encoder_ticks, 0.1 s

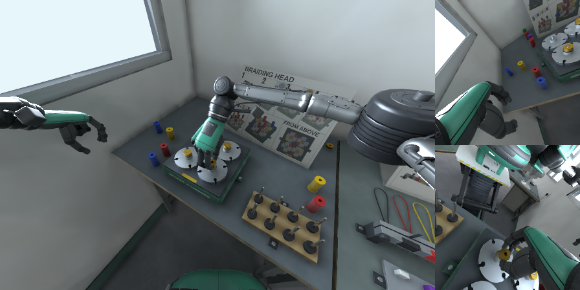R joints 98 17 -95 74 128 -85 -93, 448 26 100, 0 0 -100, -84 55 0, 17, tips 15 31 124, 25 66 125, 6 62 125, -10 43 56, -22 42 51. L joints 67 97 -57 116 91 -53 6, 467 388 157, 0 0 -100, -96 26 0, 38, tips 15 -20 124, 24 -73 125, 6 -73 126, -10 -40 66, -21 -39 60. Torso joints 217. Base. Head 1 36. Camera 155 2 469, 71 1 -71, 2 -100 0
3165,2240,965,2892,3505,1077,992,17,15,31,124,25,66,125,6,62,125,-10,43,56,-22,42,51,2816,3157,1395,3369,3083,1448,2111,38,15,-20,124,24,-73,125,6,-73,126,-10,-40,66,-21,-39,60,217,0,0,2048,2059,2457

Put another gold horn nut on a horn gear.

3164,2240,964,2892,3504,1078,991,3,18,52,117,23,54,122,6,53,121,-10,43,56,-21,42,51,2816,3157,1395,3369,3083,1448,2111,38,15,-20,124,23,-73,125,6,-73,126,-10,-40,66,-21,-39,60,217,0,0,2048,2061,2458
